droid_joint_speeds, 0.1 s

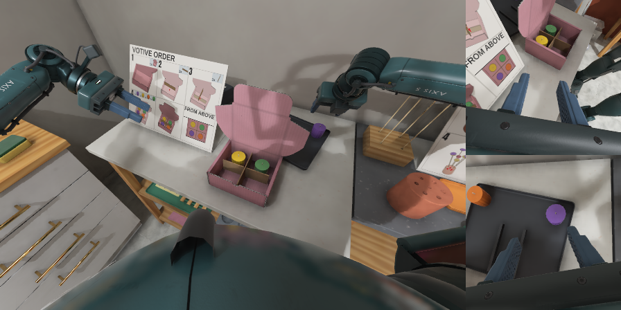R joints 101 67 -107 106 -117 68 66, 537 -383 163, 49 -19 -85, -36 -93 0, 66. L joints 75 38 -64 59 -54 92 -82, 546 170 212, -21 -79 -57, -97 25 0, 40. Torso joints 429. Base. Head -9 49. Camera 106 -12 503, 65 -10 -76, -16 -99 0

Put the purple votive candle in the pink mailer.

[-0.33, -0.09, -0.07, -0.53, -0.12, -0.59, -0.28, 0.40, 0.00, 0.00, 0.00, 0.00, 0.00, 0.00, 0.00, 0.64, 0.001, 0.000, 0.000, 0.00, 0.00, 0.00]
